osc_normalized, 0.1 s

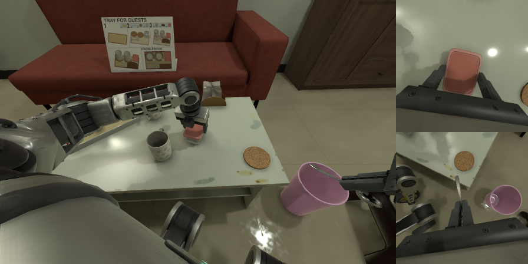R 391 -191 175, 15 42 -89, 94 -34 0, 4. L 478 249 54, 26 4 -97, 17 -99 0, 75. Base. Head 28 48. Camera 109 37 499, 59 32 -74, 47 -88 0

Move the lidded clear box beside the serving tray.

[0.000, 0.000, 0.000, 0.000, 0.000, 0.000, 1.00, -0.002, 0.005, 0.076, -0.003, 0.005, 0.000, -0.25, 0.000, 0.000, 0.000, 0.000, 0.000]
